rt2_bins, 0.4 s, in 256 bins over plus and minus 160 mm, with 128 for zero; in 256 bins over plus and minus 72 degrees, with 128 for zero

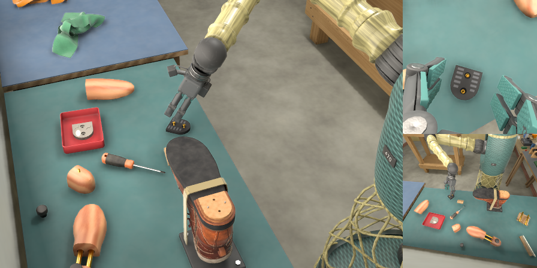R 675 -383 88, 37 -22 -90, -52 -85 -1, 80. Camera 854 807 1078, -15 -72 -68, -98 21 0

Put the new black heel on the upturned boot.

0 133 125 104 128 128 128 74
